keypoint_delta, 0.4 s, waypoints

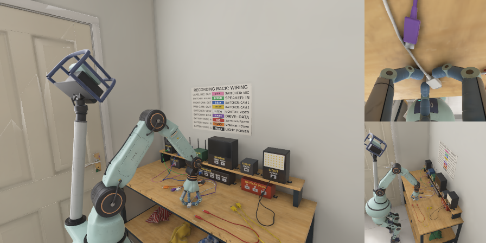R 11 627 966, -14 99 -4, 10 -3 -99, 21, tips 0 -12 132, 19 12 131, -19 11 133. Base. Camera 628, -1 15 99, 100 5 0

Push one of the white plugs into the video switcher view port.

R500501500499500496498501505t500506500i501500501m500500500 B500500500
